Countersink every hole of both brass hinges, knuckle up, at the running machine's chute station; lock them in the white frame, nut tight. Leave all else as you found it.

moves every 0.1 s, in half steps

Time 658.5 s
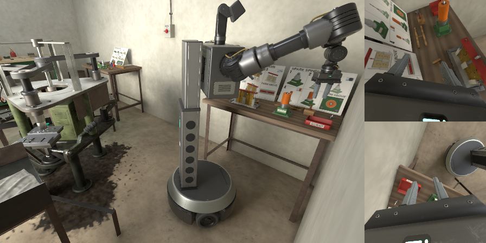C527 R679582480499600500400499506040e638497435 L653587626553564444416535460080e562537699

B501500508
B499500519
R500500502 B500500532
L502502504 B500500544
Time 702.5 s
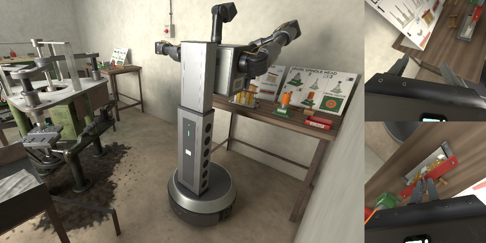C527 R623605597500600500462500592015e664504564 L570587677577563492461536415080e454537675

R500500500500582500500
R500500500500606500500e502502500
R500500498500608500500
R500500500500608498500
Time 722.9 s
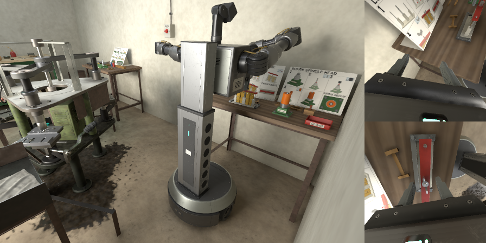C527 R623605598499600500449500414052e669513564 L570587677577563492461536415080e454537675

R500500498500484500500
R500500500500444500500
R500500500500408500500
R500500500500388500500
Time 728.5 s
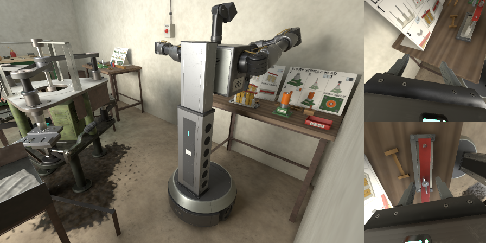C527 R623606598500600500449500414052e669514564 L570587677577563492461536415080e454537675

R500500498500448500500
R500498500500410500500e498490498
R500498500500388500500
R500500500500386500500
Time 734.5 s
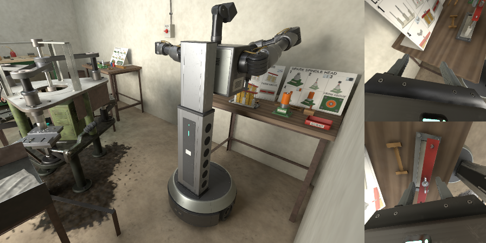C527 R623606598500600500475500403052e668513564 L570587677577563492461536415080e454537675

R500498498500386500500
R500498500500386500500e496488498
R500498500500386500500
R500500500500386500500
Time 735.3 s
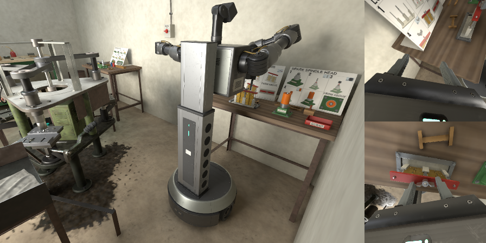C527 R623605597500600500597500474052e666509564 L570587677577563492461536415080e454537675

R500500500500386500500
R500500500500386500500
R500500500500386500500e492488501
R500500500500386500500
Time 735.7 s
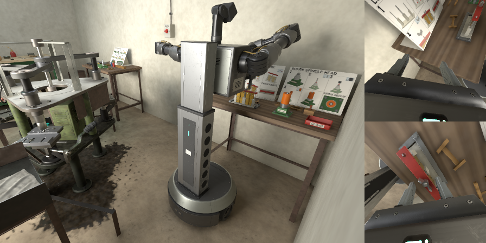C527 R623606597500600499586500550052e666508564 L570587677577563492461536415080e454537675

R500498500500394500500
R500500498500430500500
R502500500500468500500
R502500500
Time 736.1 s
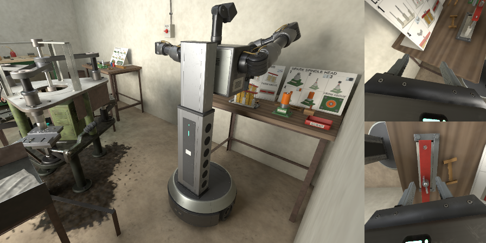C527 R623606597501600500552500586052e665507564 L570587677577563492461536415080e454538675

R500500500500500500460
R500500500500502500460
R500500500500502500460
R500498500500500500460
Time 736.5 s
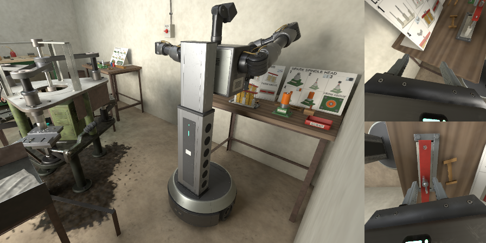C527 R623606597501600499551500586030e665507564 L570587677577563492461536415080e454538675

R500500498500500500470
hold
R500500500500508500500
R500500500500544500500
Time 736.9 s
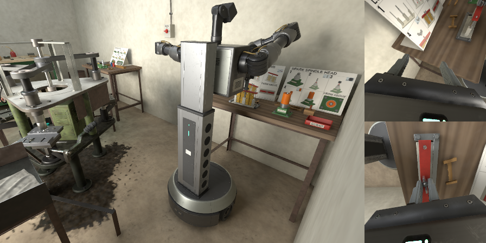C527 R623606597501600499552500585015e665507564 L570587677577563492461536415080e454538675

R500500500500584500500e504502500
R500500500500608500500
R500500498500614500500
R500500498500614500500
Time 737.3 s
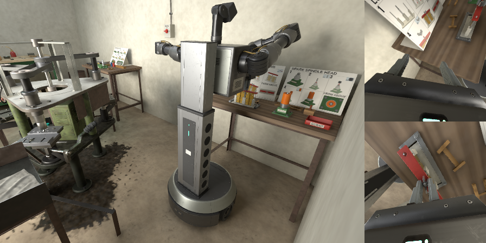C527 R623606597500600499593500536015e666508564 L570587677577563492461536415080e454537675

R500500498500614500500e504506498
R500500498500614500500
R500500498500614500500
R498500500500614500500
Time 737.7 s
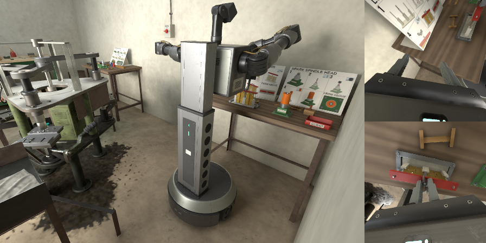C527 R623606597500600499592500460015e667510564 L570587677577563492461536415080e454538675

R498500500500614500500e502506502
R498500500500614500500
R498500500500616500500
R498500500500616500500
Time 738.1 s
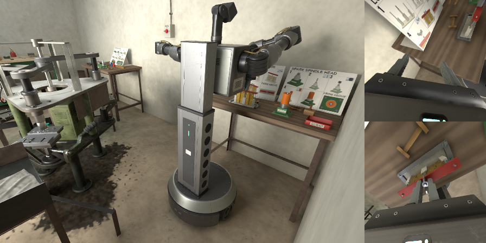C527 R623606597499600500537500407015e668512564 L570587677577563492461536415080e454537675

R498500500500616500500e502504500
R498500500500614500500
R498500500500608500500
R498500500500572500500
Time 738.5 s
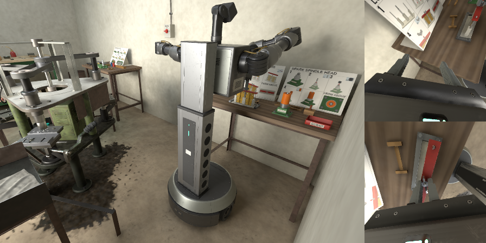C527 R623606597500600500461500408015e669513564 L570587677577563492461536415080e454537675

R498500500500530500500
hold
hold
hold
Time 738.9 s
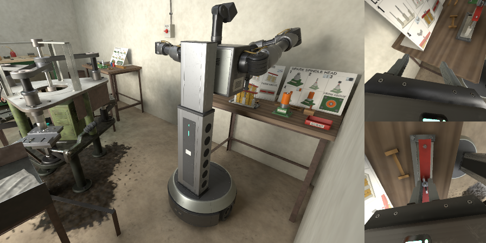C527 R623606597500600500449500414015e669514564 L570587677577563492461536415080e454537675

hold
R498500500500500500537
hold
hold
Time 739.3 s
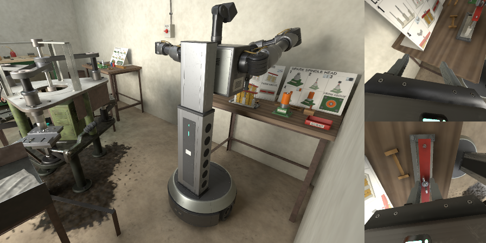C527 R623606597500600500449500414030e669514564 L570587677577563492461536415080e454537675

hold
hold
hold
R502500500500498500500
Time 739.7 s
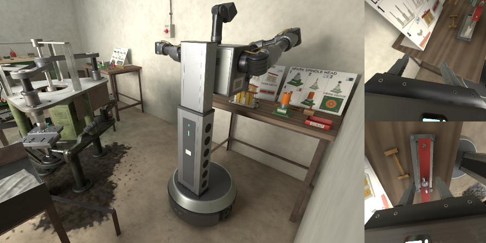C527 R623606597500600500449500414052e669514564 L570587677577563492461536415080e454537675

R500498500500472500500
R500498500500430500500
R500498500500398500500e496488498
R500500498500388500500
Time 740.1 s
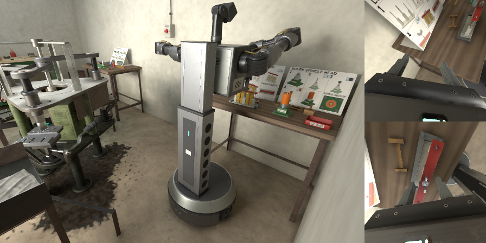C527 R623605598499600500486500401052e668513564 L570587677577563492461536415080e454537675

R500500498500386500500
R500500498500386500500
R500500500500386500500e496488500
R500500500500386500500
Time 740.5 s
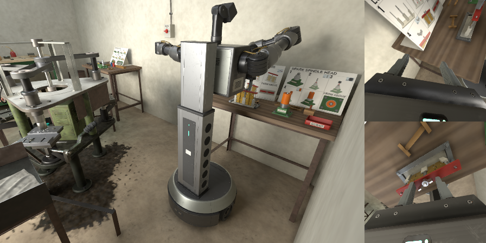C527 R623606597499600500560500420052e668511564 L570587677577563492461536415080e454537675

R500500500500386500500
R500500500500386500500
R500500500500384500500e494488501
R500500500500386500500
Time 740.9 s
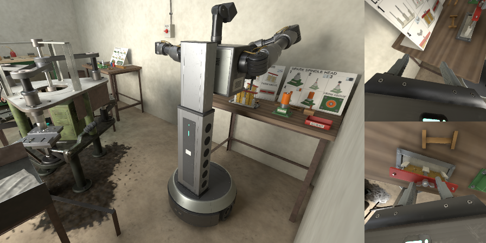C527 R623606597500600499599500486052e667510564 L570587677577563492461536415080e454537675

R500500498500386500500
R500498500500386500500
R502498500500386500500e496488498
R502500500500386500500
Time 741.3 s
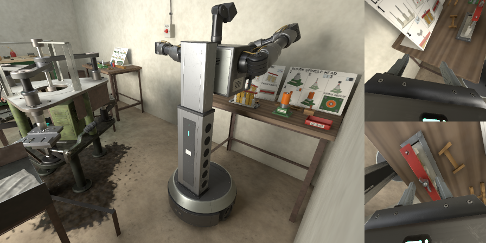C527 R623605597501600499580500560052e665508564 L570587677577563492461536415080e454537675

R500500500500412502500
R500500500500454502500
hold
R500500498500500500460
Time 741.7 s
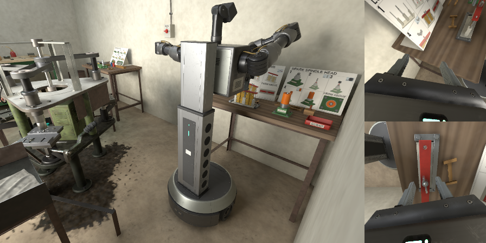C527 R623605597500600500550500586052e665507564 L570587677577563492461536415080e454537675

R500500498500502500460
R500500500500500500460
hold
R500500500500500500462
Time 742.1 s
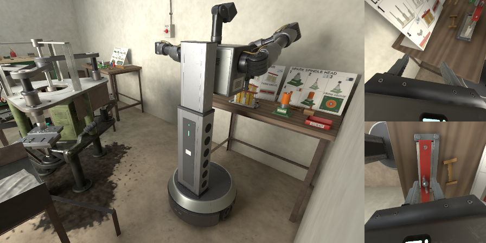C527 R623606597500600500551500586023e665507564 L570587677577563492461536415080e454537675

hold
hold
hold
hold
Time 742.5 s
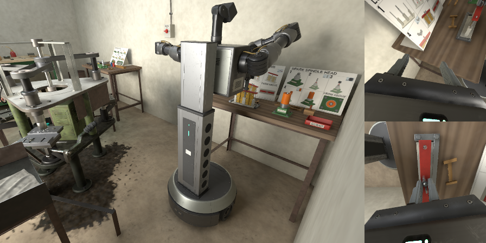C527 R623606597500600499551500586015e665507564 L570587677577563492461536415080e454537675

R500500500500528500500
R500500500500570500500e498500502
R500500500500602500500
R500500500500612500500
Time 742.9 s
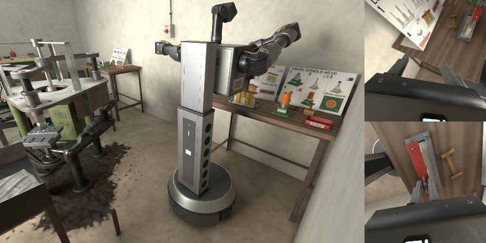C527 R623606597500600499580500560015e666507564 L570587677577563492461536415080e454537675

R500500500500614500500
R500500500500614500500e502506500
R500500500500614500500
R500500500500614500500
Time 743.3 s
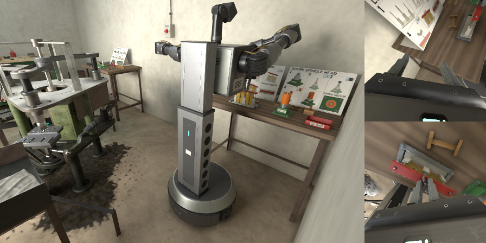C527 R623606597500600500599500487015e667509564 L570587677577563492461536415080e454537675

R500500500500616500500
R500500500500616500500
R498500500500614500500e502504500
R498500500500614500500
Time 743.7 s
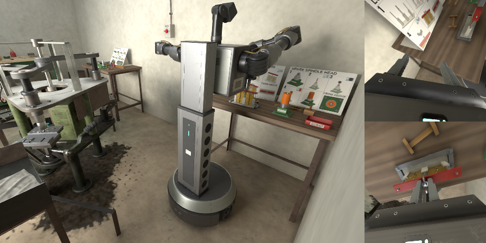C527 R623606597500600500560500420015e668511564 L570587677577563492461536415080e454537675

R498500500500614500500
R498500500500616500500
R498500500500614500500e502506502
R498500500500614500500
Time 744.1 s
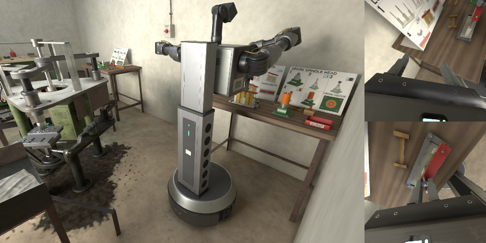C527 R623606597500600500496500400015e668513564 L570587677577563492461536415080e454537675

R498500500500588500500
R500500500500546500500
hold
hold
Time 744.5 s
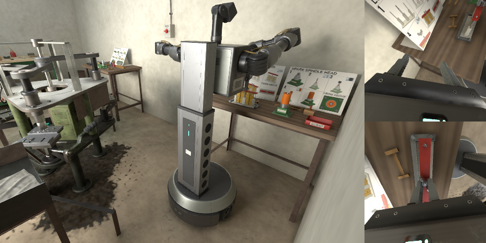C527 R623606598500600500449500414014e668514564 L570587677577563492461536415080e454537675

hold
hold
hold
R502500498500500500538
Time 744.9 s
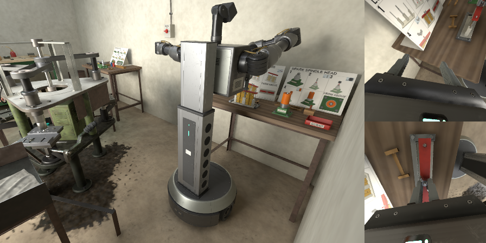C527 R623606598500600500449500414014e668514564 L570587677577563492461536415080e454537675

hold
hold
R500500500
hold
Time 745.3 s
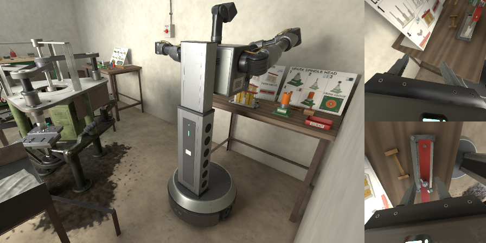C527 R623606597500600500449500414052e669514564 L570587677577563492461536415080e454537675

hold
R500500500500484500500
R500500500500444500500e500492498
R500498498500406500500
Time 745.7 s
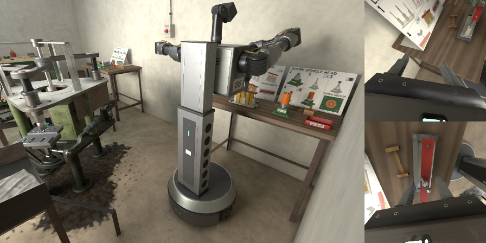C527 R623606597500600500463500407052e668513564 L570587677577563492461536415080e454537675

R500498498500388500500
R500500500500386500500e498490498
R500500500500386500500
R500500500500386500500
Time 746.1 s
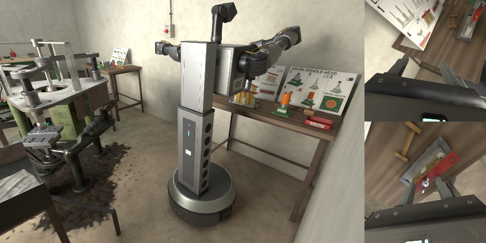C527 R623606598500600500538500407052e668511564 L570587677577563492461536415080e454537675

R500500498500386500500
R500500500500386500500e494490501
R500498500500384500500
R500498500500386500500
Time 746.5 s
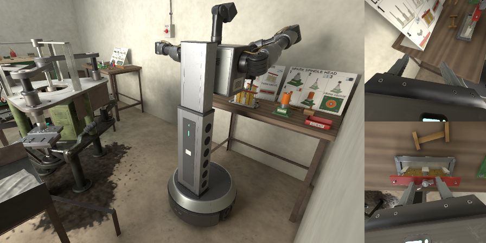C527 R623606597500600500592500461052e667510564 L570587677577563492461536415080e454537675

R500500498500386500500
R500500500500386500500e494488501
R502500500500384500500
R500500500500384500500
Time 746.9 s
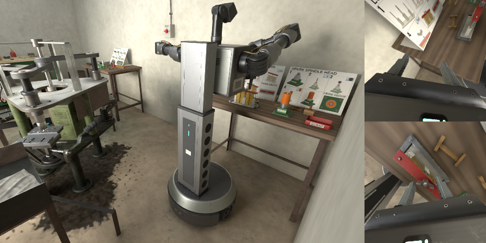C527 R623606597500600499592500538052e666508564 L570587677577563492461536415080e454537675

R500500500500386500500
R500500500500404500500
R502500500500442500500e496492500
hold
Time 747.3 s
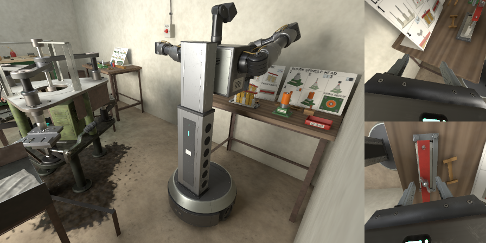C527 R623606597501600499552500586052e665507564 L570587677577563492461536415080e454537675

hold
R498500500500502500460
R500500500500502500460
R500498500500500500460
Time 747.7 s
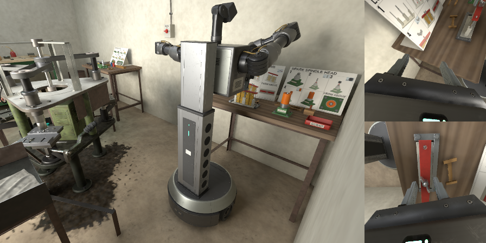C527 R623606597501600499551500586041e665507564 L570587677577563492461536415080e454537675

R500498500500500500466
hold
hold
R500500500500516500500
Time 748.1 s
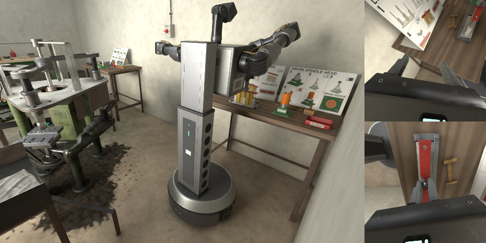C527 R623606597501600499551500586014e665507564 L570587677577563492461536415080e454537675

R500500500500556500500
R500500500500594500500
R500500500500500500500
hold
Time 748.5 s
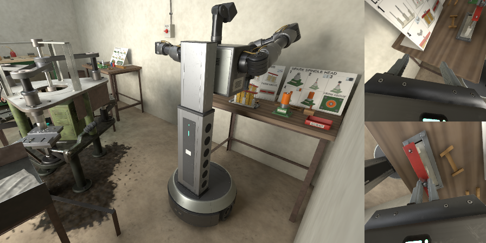C527 R623606598500600499575500566014e665508564 L570587677577563492461536415080e454537675

hold
hold
hold
hold
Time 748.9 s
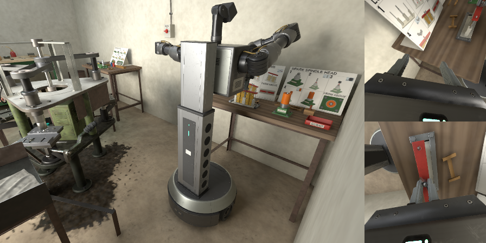C527 R623606598501600499563500577014e665508565 L570587677577563492461536415080e454537675

hold
hold
R502500498500512500500
R502500498500526500500
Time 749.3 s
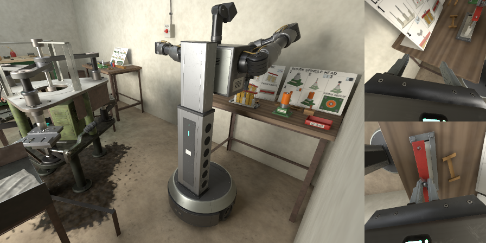C527 R623606598501600499565500576014e665508564 L570587677577563492461536415080e454537675

R500500500500534500500e498496500
R500500500500536500500
R500500500500538500500
R500500500500538500500
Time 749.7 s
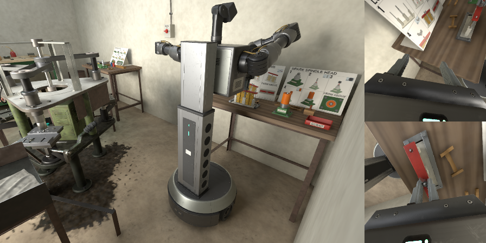C527 R623606597500600499580500560014e665508564 L570587677577563492461536415080e454537675

R500500500500538500500
R500500500500538500500
R500500500500538500500
R500500500500538500500
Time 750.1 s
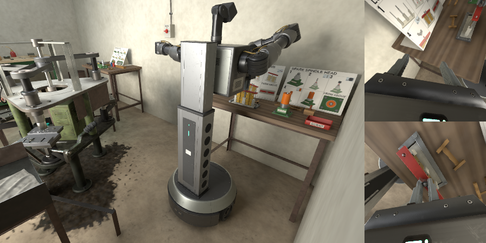C527 R623606597500600499592500540014e666509564 L570587677577563492461536415080e454537675

R500500500500530500500
R500500500500522500500
R502500502500518500500
R502500502500518500500
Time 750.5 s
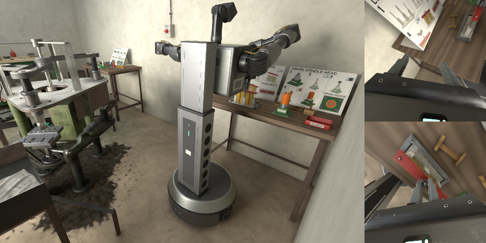C527 R622606597500600499596500527014e666509564 L570587677577563492461536415080e454537675

R502500502500518498500
R502500502502518498500
R504500502502518498500
R504500502500518500500
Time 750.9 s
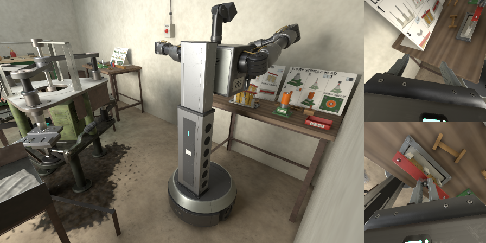C527 R622606597501600499598500519014e666509565 L570587676577563492461536415080e454537675

R504500502500518500500
R504500502500518500500
R504500502502518498500
R504500502502518498500
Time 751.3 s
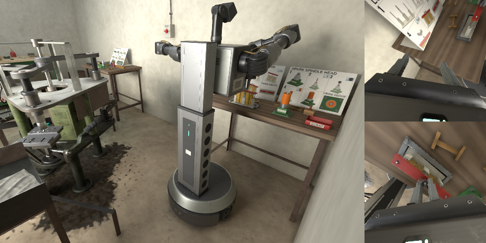C527 R622606597500600499599500512014e666510565 L570587677577563492461536415080e454537675

R504500502502520498500
R504500504500520500500
R506500503500520500500
R506500503502518498500
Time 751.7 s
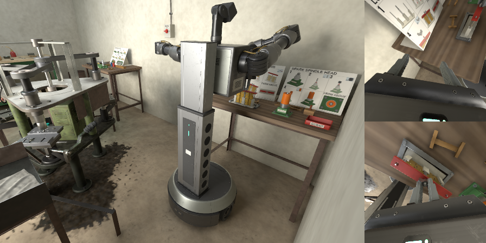C527 R622605597500600499600500505015e666510565 L570587676577563492461536415080e454537675

R506500501502520498500
R504500502502520498500
R504500502502520498500e496494500
R504500502502520498500
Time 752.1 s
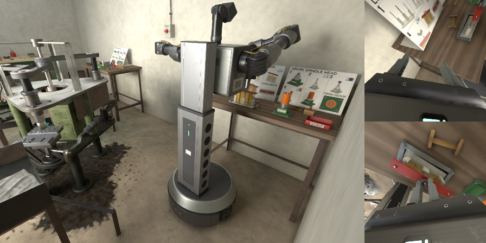C527 R622605597500600499600500496015e666510565 L570587677577563492461536415080e454537675

R502500500500498500500
hold
hold
hold
